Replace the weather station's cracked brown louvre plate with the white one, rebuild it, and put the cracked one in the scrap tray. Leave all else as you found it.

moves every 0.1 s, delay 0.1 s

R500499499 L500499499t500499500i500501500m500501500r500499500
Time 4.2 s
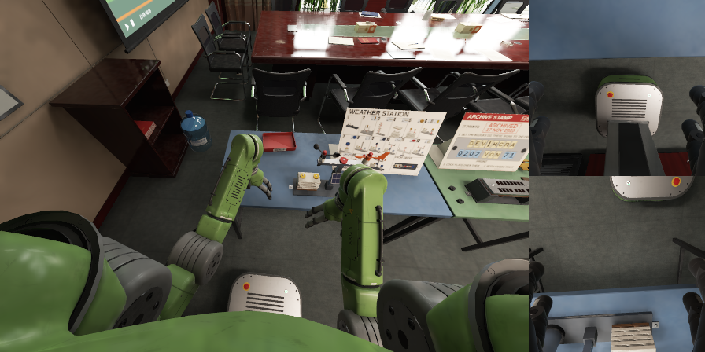C556 R555655303500600500401500511126t518426647i518574647m482574647r482426647e548620231 L486663339500600500599500490126t518574647i518426647m482426647r482574647e458620269

R498500501501506500500t500506500i500494500m500494500r500506500 L495500491500503500500t500494500i500506500m500506500r500494500
R495502505502516500500t500512500i500489500m500489500r500511500 L489502479500507500500t500488500i500512500m500512500r500488500
R492503510502528500500t500511500i500489500m500489500r500511500 L481504464500511500500t500489500i500511500m500511500r500488500e486507465
R489504515502537501500t500509499i500490499m500490499r500510499 L474505453500515500500t500491500i500511500m500511500r500489500
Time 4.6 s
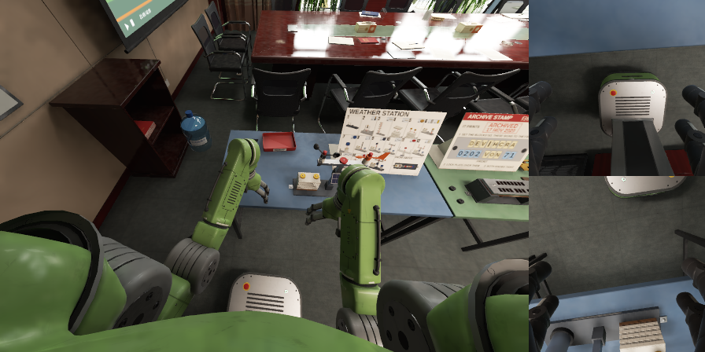C556 R554655304500600502403500526114t518435647i518565647m482565647r482435647e548621232 L483663333500600500599500483113t518565647i518435647m482435647r482565647e457620265

R487504517500541501500t500506500i500489500m500489500r500511500 L470506447500516500500t500494500i500511500m500511500r500489500
R488504517499540501500t500505500i500489500m500489500r500511500 L471506447499516501500t500495500i500511500m500511500r500489500
R491503513499533501500t500505500i500488500m500488500r500512500 L477506457499514501500t500495500i500511500m500511500r500489500
R494502509499522500500t500507500i500489500m500489500r500511500 L484504470499510501500t500493500i500511500m500511500r500489500
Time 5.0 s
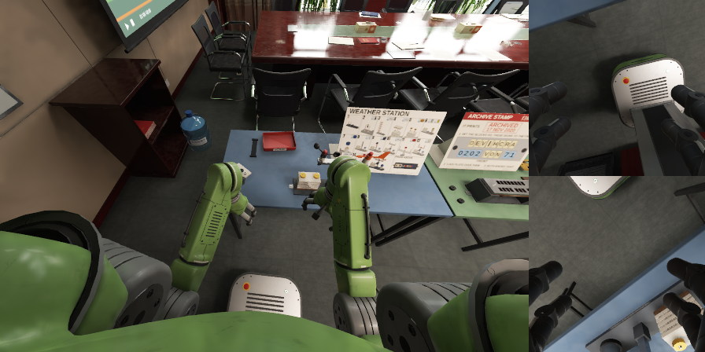C556 R549657312500600501432500574092t518444647i518552647m482552647r482448647e549622239 L472665313500600501592500461092t518556647i518448647m482448647r482551647e449621244

R497501505500511500500t500508500i500489500m500489500r500511500 L491502484499506501500t500492500i500511500m500511500r500489500
Rt500508500i500488500m500488500r500512500 L497501493t500492500i500512500m500512500r500488500
Rt500509500i500488500m500488500r500512500 L499500498499500500500t500491500i500512500m500512500r500488500
R500499500500500500500t500509500i500495500m500495500r500505500 L500500499t500491500i500512500m500512500r500488500
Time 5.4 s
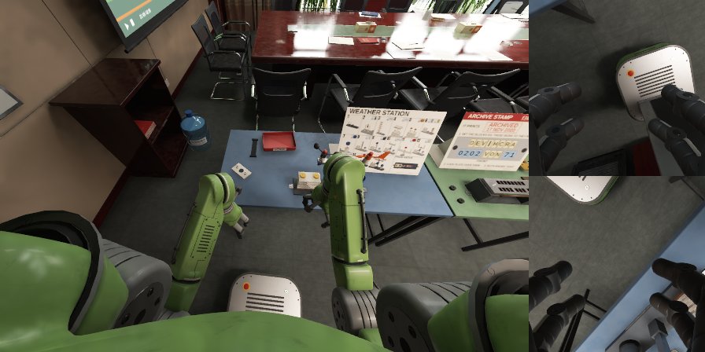C556 R548657314500600500444500583069t518453647i518538647m482538647r482462647e549623242 L469666306500600501589500455069t518547647i518462647m482462647r482538647e446620235

Rt500509500i500495500m500495500r500505500 Lt500491500i500505500m500505500r500495500
Rt500511500 Lt500489500i500506500m500506500r500495500
Rt500506499i500488498m500488498r500512498 Lt500488500
Rt500524493i500464486m500464486r500536486 Lt500493498i500513497m500513497r500487497
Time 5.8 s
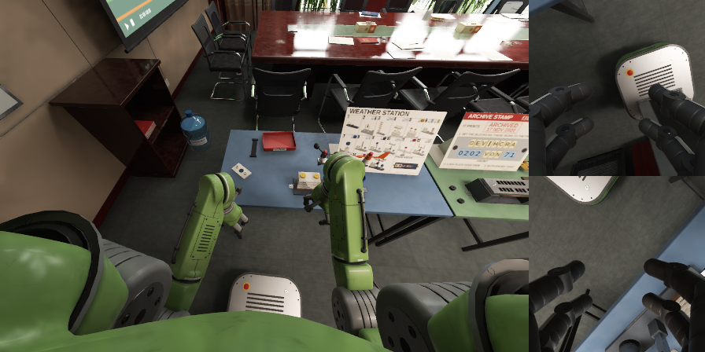C556 R548657314500600500444500583050t518466647i518532647m482532647r482468647e549622242 L469666306500600500589500455047t518534647i518471647m482471647r482529647e446620235

Rt500502500i500501500m500501500r500499500 Lt500499500i500501500m500501500r500499500
Lt500494499i500507498m500507498r500493498 B501500499
Lt500498501i500495501m500495501r500504501 B504502492
L500500500 B509506480
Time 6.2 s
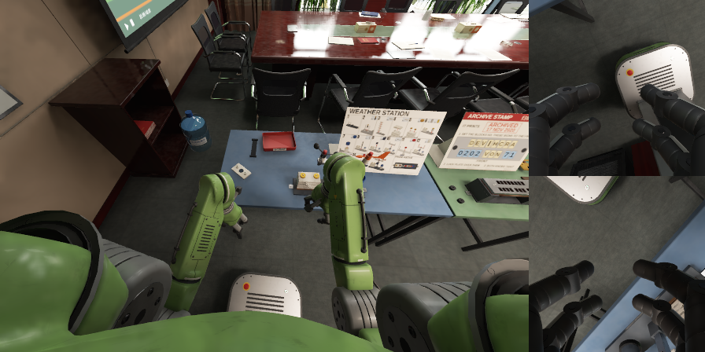C556 R548657314500600500444500583039t518471646i518526646m482526646r482474646e549622242 L469666307500600500589500455033t518527646i518478646m482478646r482523646e446620235

B516511466
B523515454
Lr500501500 B529518443
B533520434
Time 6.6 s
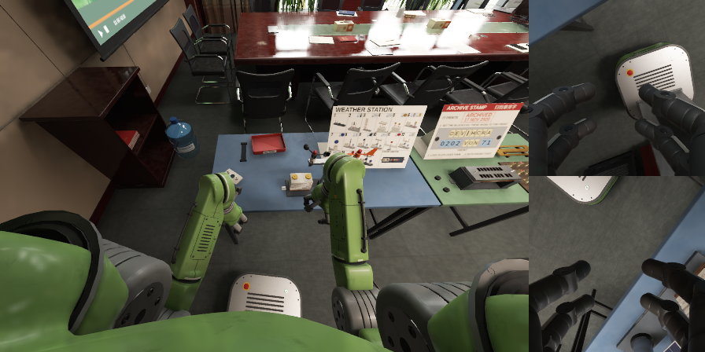C556 R548657314500600500444500583046t518469647i518531646m482531646r482469646e549622243 L468666307500600500589500455038t518527647i518473647m482473647r482526647e446620234

B536521427
B539522423
B540523421
B539523422
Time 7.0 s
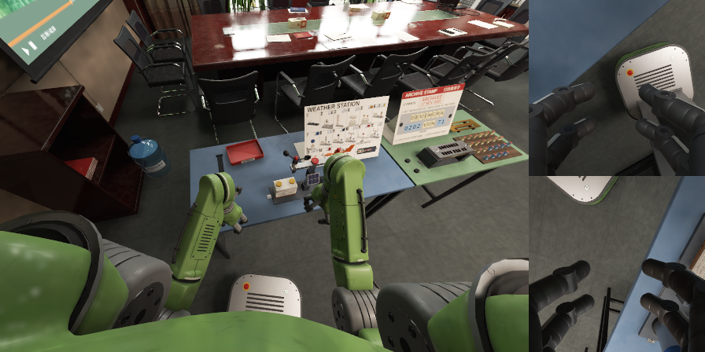C556 R548657314500600500444500583046t518469647i518531646m482531646r482469646e550622242 L469666307500600500589500455038t518527647i518473647m482473647r482527647e447620232

B537521426
B534520432
B530518440
B524515450
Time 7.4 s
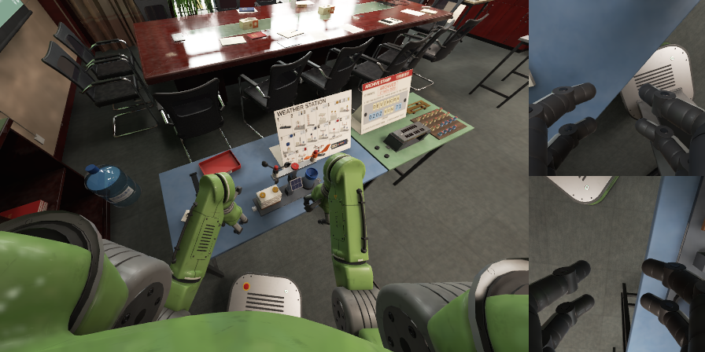C556 R548657314500600500444500583046t518469647i518531646m482531646r482469646e550622241 L469666306500600500589500455038t518527647i518473647m482473647r482527647e447620232

B519511462
B512508475
B505504489
hold
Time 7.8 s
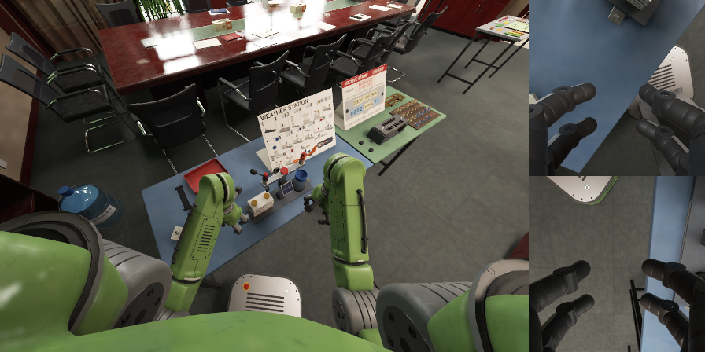C556 R548657313500600500444500583046t518469647i518531646m482531646r482469646e549622241 L469666306500600500589500455038t518527647i518473647m482473647r482527647e446620233

hold
R494491505503500500500 L500501499 B500500500
R486481516506500501500 L500502502
R478470525511500502500 L499502503
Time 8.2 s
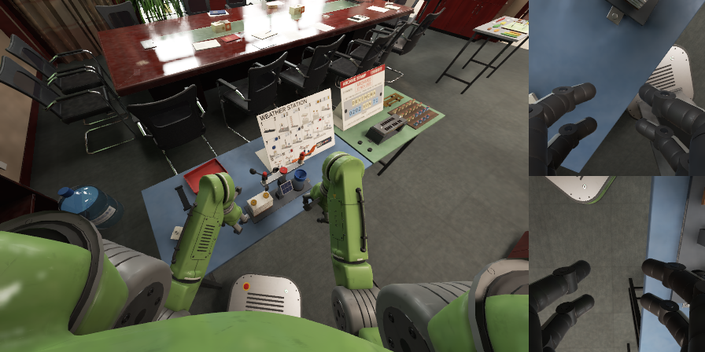C556 R546654316500600503444498583046t518469647i518531646m482531646r482469646e548622244 L468666307500600500589500455038t518527647i518473647m482473647r482527647e446621236

R473464530514500502500 L499501502
R470461532515500503500
R469462533513500504500
R467466537
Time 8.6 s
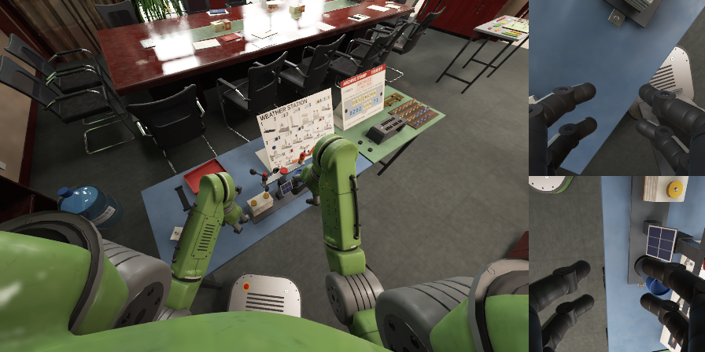C556 R535640329497598521445481581046t518469647i518531646m482531646r482469646e547621250 L468666307500600500589500455038t518527647i518473647m482473647r482527647e446621235

R467474541502500502500
R470485541494500501500 L500500500
R474494537488500499500
R478498531486499497500
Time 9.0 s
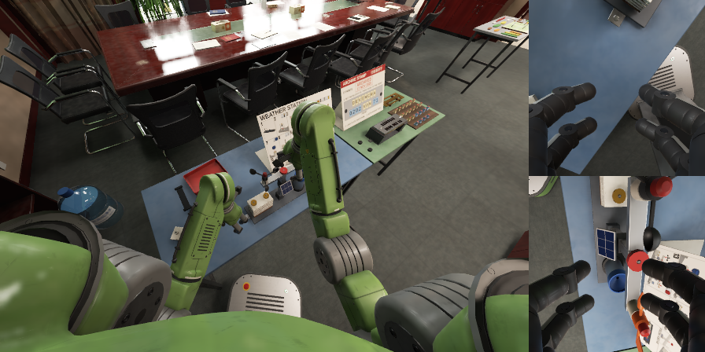C556 R522631346496598518445482582046t518469647i518531646m482531646r482469646e541613269 L468666307500600500589500455038t518527647i518473647m482473647r482527647e446621235

R484500523488499497500
R491501514491500498500
R497501504495500499500
R500500499499500500500
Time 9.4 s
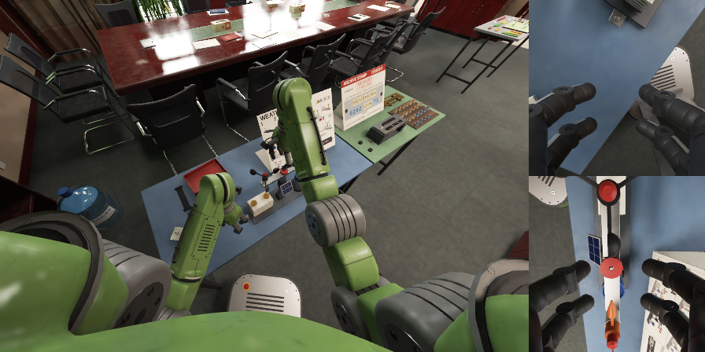C556 R516631354500600501444499583046t518469647i518531646m482531646r482469646e536598283 L469667307500600500589500455038t518527647i518473647m482473647r482527647e446621234

hold
hold
hold
hold
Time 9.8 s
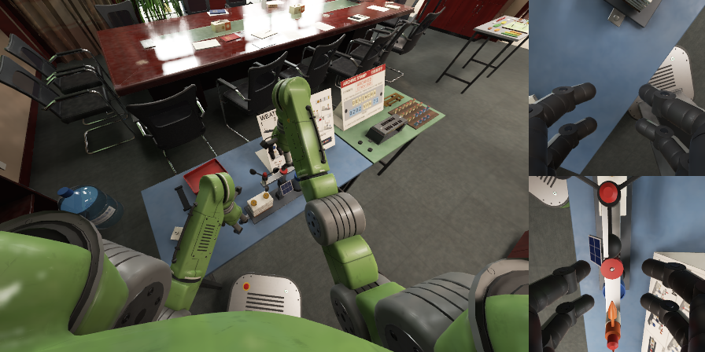C556 R516631354500600501444499583046t518469647i518531646m482531646r482469646e536597284 L468666307500600500589500455038t518527647i518473647m482473647r482527647e446621235

R502500499
hold
hold
hold
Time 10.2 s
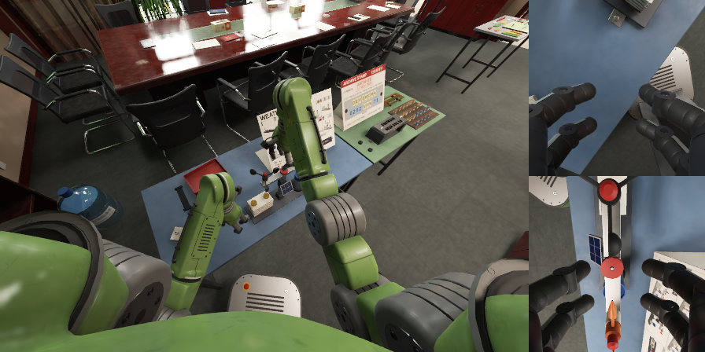C556 R516631354500600501444499583046t518469647i518531646m482531646r482469646e536598284 L469666307500600500589500455038t518527647i518473647m482473647r482527647e446621235

R503510499499501500500
R506521500e503511499
R507526500e504512496
R505526499500501500500e503512495
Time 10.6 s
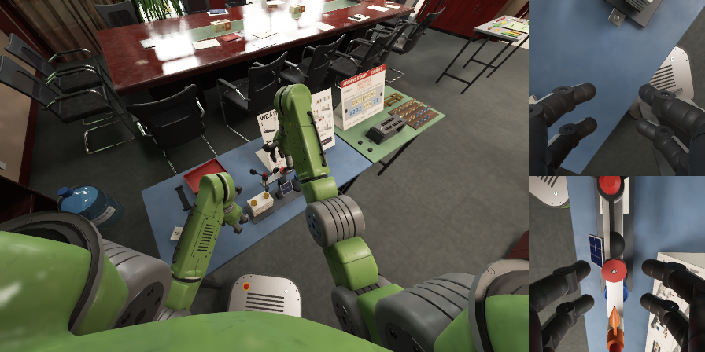C556 R518637354500600500445500583046t518469647i518531646m482531646r482469646e537600284 L469666307500600500589500455038t518527647i518473647m482473647r482527647e446621235

R503525498e502513496
R501524498t500503500i500497500m500497500r500503500e501512497 Le500500501
R500520499t500505500i500495500m500495500r500505500
R500517499t500505500
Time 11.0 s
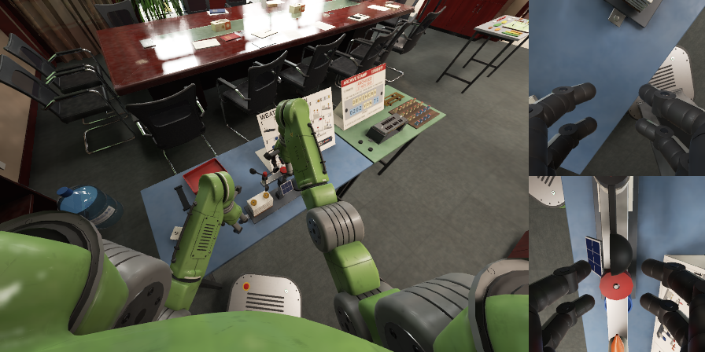C556 R518646354500600500446500584043t518470647i518530646m482530646r482470646e537604282 L468665307500600500589500455038t518527647i518473647m482473647r482527647e446620235

R500510499t500505500i500495500m500495500r500505500
Rt500505500i500495500m500495500r500505500
Rt500505500i500495500m500495500r500505500
Rt500505500i500495500m500495500r500505500
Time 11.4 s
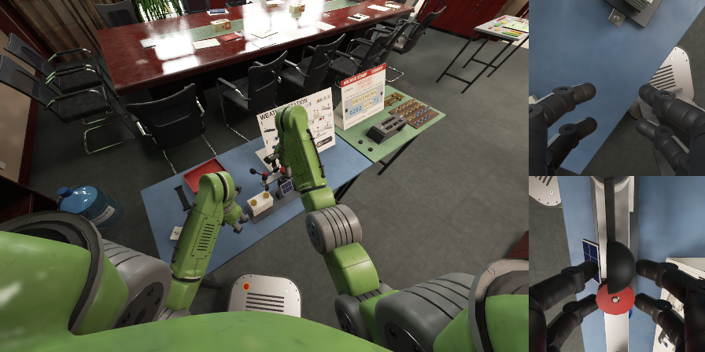C556 R518650354500600500445500584030t518477647i518523646m482523646r482477646e537607282 L468665307500600500589500455038t518527647i518473647m482473647r482527647e446620235

Rt500505500i500495500m500495500r500505500
Rt500505500i500495500m500495500r500505500
Rt500505500i500495500m500495500r500505500
Rt500508497i500489496m500489496r500511496
Rt500524487i500465481m500466481r500534481
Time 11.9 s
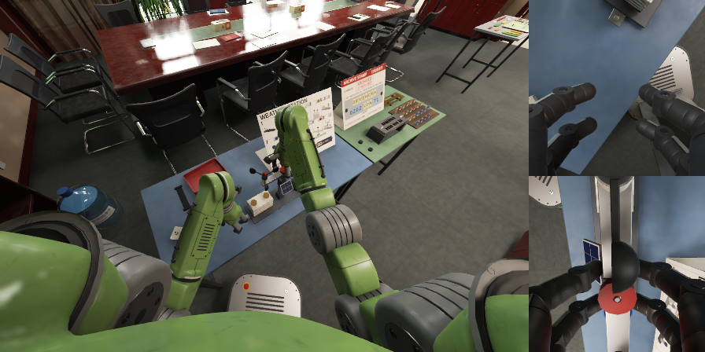C556 R518650354500600500445500584021t518482647i518519647m482519647r482481647e538607282 L468665307500600500589500455038t518527647i518473647m482473647r482527647e446620235

Rt500538475i500449461m500450461r500550462
Rt500541471i500446454m500447455r500553455
Rt500539472r500552457
Rr500551457
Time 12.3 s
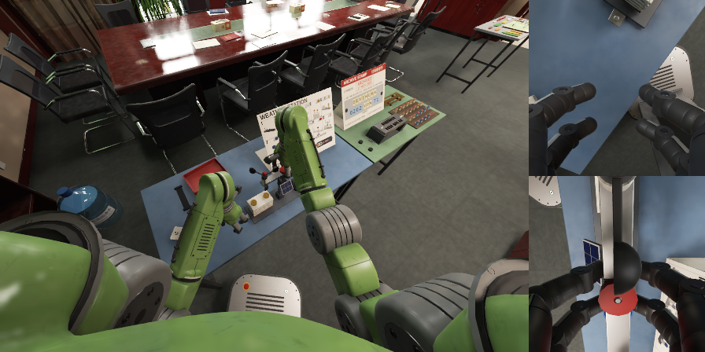C556 R518650354500600500445500584016t518485645i518517646m482517645r482484645e538607281 L468665307500600500589500455038t518527647i518473647m482473647r482527647e446620235

R500496498
hold
hold
hold
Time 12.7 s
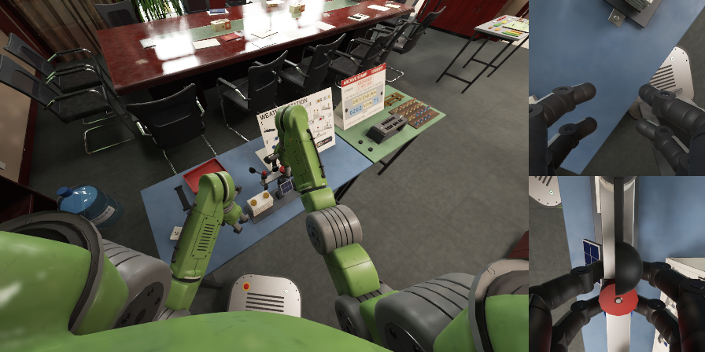C556 R518650354500600500446500584016t519485645i518518646m482517645r482484645e537607281 L468665307500600500589500455038t518527647i518473647m482473647r482527647e446620235

R501488499
R501477499
R501471500
R501471498 L501500500
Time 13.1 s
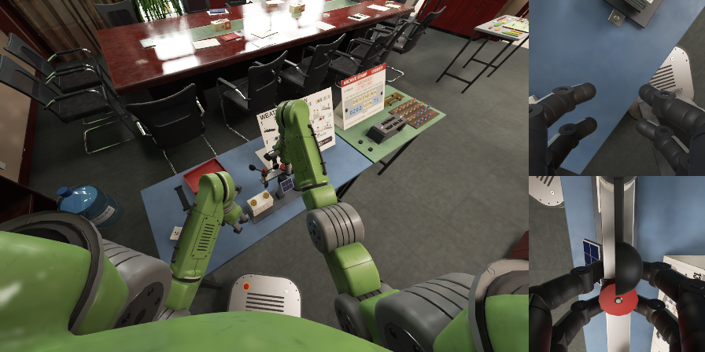C556 R519644354500600500446500584016t519485645i518518646m482517645r482484645e537605281 L468665307500600500589500455038t518527647i518473647m482473647r482527647e446620235

R507479494 L507500509501503500500
R515488490 L514501520501507500500
R528495490 L522501531500512501500
R540496494 L528502539500515500500
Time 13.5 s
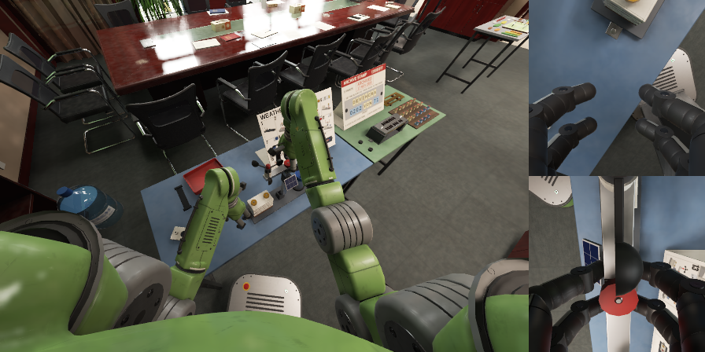C556 R523637351500600501446499584016t519485645i518518646m482517645r482484645e539599280 L472666313500600500586500449038t518527647i518473647m482473647r482527647e448621240

R548498500 L529505541501516500500
R550498505 L525509536501514500500
R549498508 L517512523501511499500
R548498510 L509511511501507499500
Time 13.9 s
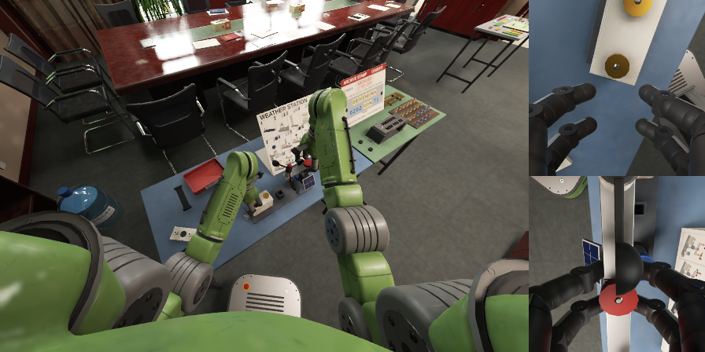C556 R542637352499600500445500584016t519485645i518518646m482517645r482485645e545599278 L483669328499600499574500432038t518527647i518473647m482473647r482527647e454621257

R547499510 L502507503
R547498511
R545498511
R541499510
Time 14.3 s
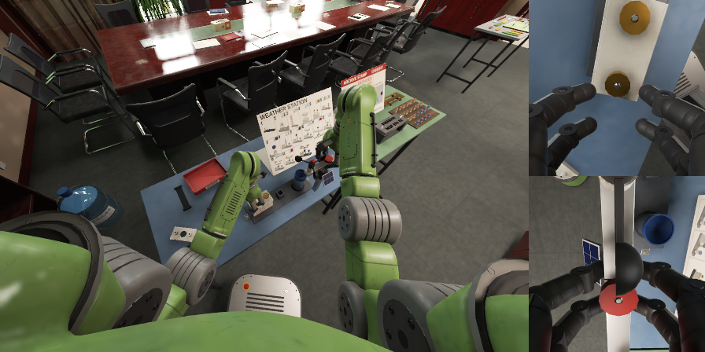C556 R562637357499600500446500584016t519485645i518518646m482517645r482485645e553597283 L484672330500600500571500429038t518527647i518473647m482473647r482527647e455622260

R531499507 L500500499
R520498505
R508497502
R501498499
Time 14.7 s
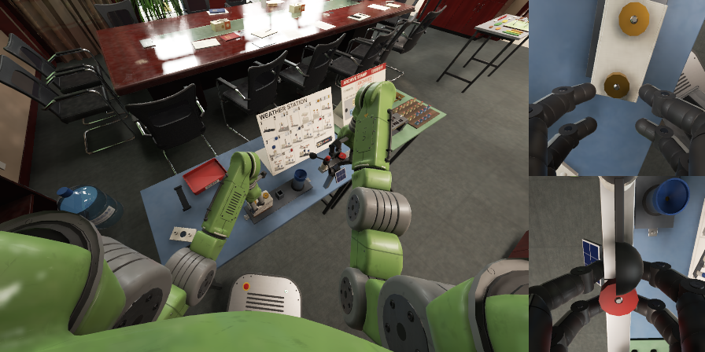C556 R574637360500600500446500584016t519485645i518518646m482517645r482485645e558596287 L484672330500600500571500429038t518527647i518473647m482473647r482527647e455622259

hold
hold
hold
R500498499
hold
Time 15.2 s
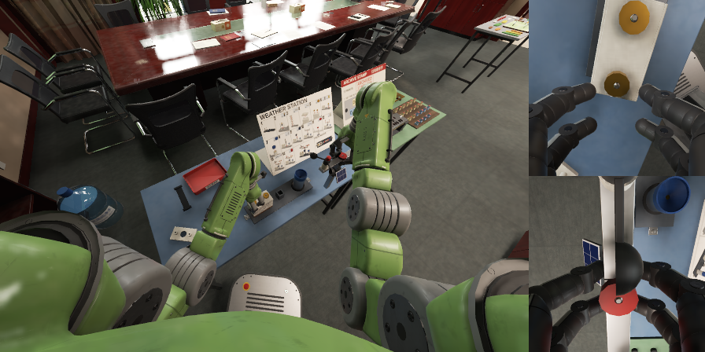C556 R574637360500600500446500584016t519485645i518518646m482517645r482485645e559596287 L484672330500600500571500429038t518527647i518473647m482473647r482527647e455622260

R499498499
hold
Rt500538474i500446454r500551458
R499498498
hold
L499502499500502500500t500497499i500503499m500503499r500497499
L498508499500504500500t500492498i500510498m500510498r500490498
